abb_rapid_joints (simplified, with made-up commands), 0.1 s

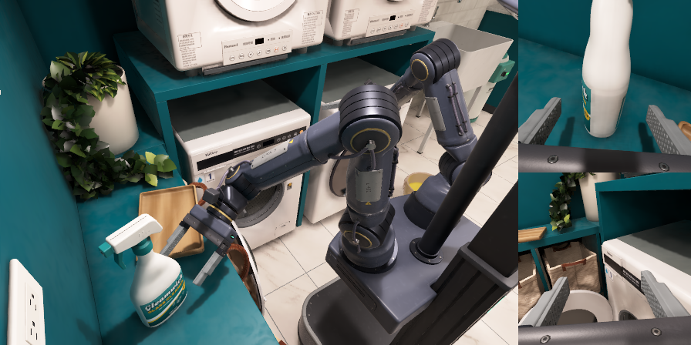R joints -48 46 -68 117 -69 -90 42, 490 -33 989, 43 89 -14, 90 -43 -1, 80. L joints 26 -2 -24 121 -101 61 128, 158 642 978, -32 85 -42, 93 36 0, 95. Torso joints 417. Camera -231 692 1547, 65 -39 -65, -51 -86 1
T_ROB_R: MoveAbsJ [-48.3,45.6,-67.7,117.5,-69.0,-90.2,42.1], v10, fine, tool0;
T_ROB_R: g_MoveTo 79.6;
T_ROB_L: MoveAbsJ [25.7,-1.9,-23.5,121.2,-100.9,61.2,127.6], v10, fine, tool0;
T_ROB_L: g_MoveTo 95.2;
Set_torso [417.5];

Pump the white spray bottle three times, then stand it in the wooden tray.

T_ROB_L: MoveAbsJ [29.1,0.4,-27.0,117.4,-103.1,54.2,127.5], v300, fine, tool0;
T_ROB_L: g_MoveTo 91.2;
